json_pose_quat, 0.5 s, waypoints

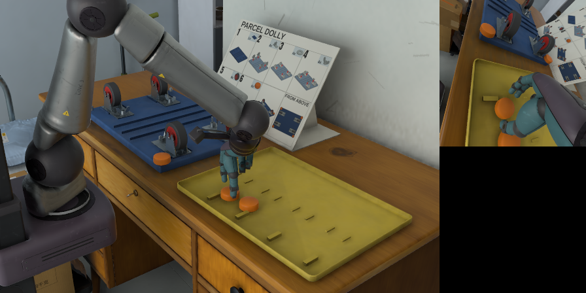R 405 -143 39, 0 0 -100, 47 88 0, 54, tips 15 12 125, 24 81 126, 6 82 125, -10 41 66, -21 39 60. Base. Camera -258 -977 661, 54 71 -44, 80 -60 0
{"arm": {"position": [0.405, -0.143, 0.039], "rotation": [0.001, -0.244, -0.970, 0.001], "gripper": 0.054, "thumb": [0.015, 0.012, 0.125], "index": [0.024, 0.081, 0.126], "middle": [0.006, 0.082, 0.125], "ring": [-0.010, 0.041, 0.066], "little": [-0.021, 0.039, 0.060]}, "base": [0.000, 0.000, 0.000]}

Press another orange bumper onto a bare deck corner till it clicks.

{"arm": {"position": [0.405, -0.143, 0.021], "gripper": 0.055, "index": [0.023, 0.081, 0.126], "middle": [0.006, 0.081, 0.125]}}
